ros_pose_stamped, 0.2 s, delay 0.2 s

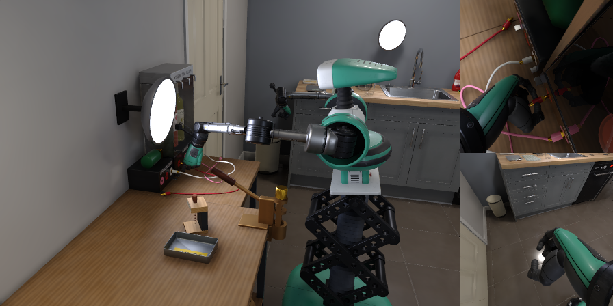R 434 -567 120, 48 -22 -85, -58 -80 -12, 12, tips 17 28 106, 17 66 108, 7 43 74, -10 40 66, -21 39 59. L 726 81 33, 44 -53 -73, 6 -79 61, 1, tips 19 -35 105, 20 -57 108, 7 -45 63, -10 -43 55, -22 -42 50. Base. Camera 58 1524 720, 28 -89 -37, -95 -31 2
right_pose: {position: {x: 0.4342, y: -0.5667, z: 0.1203}, orientation: {x: 0.909, y: -0.312, z: 0.275, w: 0.029}}
right_gripper: {position: 0.0116}
right_thumb: {thumb_x: 0.0171, thumb_y: 0.0280, thumb_z: 0.1062}
right_index: {index_x: 0.0175, index_y: 0.0661, index_z: 0.1075}
right_middle: {middle_x: 0.0065, middle_y: 0.0432, middle_z: 0.0745}
right_ring: {ring_x: -0.0099, ring_y: 0.0399, ring_z: 0.0661}
right_little: {little_x: -0.0212, little_y: 0.0395, little_z: 0.0590}
left_pose: {position: {x: 0.7255, y: 0.0813, z: 0.0327}, orientation: {x: 0.924, y: 0.099, z: 0.203, w: 0.308}}
left_gripper: {position: 0.0011}
left_thumb: {thumb_x: 0.0191, thumb_y: -0.0350, thumb_z: 0.1053}
left_index: {index_x: 0.0200, index_y: -0.0573, index_z: 0.1077}
left_middle: {middle_x: 0.0066, middle_y: -0.0449, middle_z: 0.0627}
left_ring: {ring_x: -0.0099, ring_y: -0.0429, ring_z: 0.0554}
left_little: {little_x: -0.0219, little_y: -0.0417, little_z: 0.0503}
base: {forward: 0.0000, left: 0.0000, turn_left: 0.000}

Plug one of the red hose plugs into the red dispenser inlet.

right_gripper: {position: 0.0120}
right_thumb: {thumb_x: 0.0170, thumb_y: 0.0280, thumb_z: 0.1062}
right_index: {index_x: 0.0171, index_y: 0.0661, index_z: 0.1074}
right_middle: {middle_x: 0.0065, middle_y: 0.0432, middle_z: 0.0750}
right_little: {little_x: -0.0209, little_y: 0.0395, little_z: 0.0592}
left_pose: {position: {x: 0.7275, y: 0.0809, z: 0.0337}, orientation: {x: 0.924, y: 0.099, z: 0.205, w: 0.309}}
left_gripper: {position: 0.0002}
left_thumb: {thumb_x: 0.0215, thumb_y: -0.0550, thumb_z: 0.0933}
left_index: {index_x: 0.0228, index_y: -0.0383, index_z: 0.0941}
left_middle: {middle_x: 0.0066, middle_y: -0.0453, middle_z: 0.0623}
left_ring: {ring_x: -0.0101, ring_y: -0.0428, ring_z: 0.0552}
left_little: {little_x: -0.0220, little_y: -0.0422, little_z: 0.0495}
base: {forward: 0.0000, left: -0.0001, turn_left: 0.000}
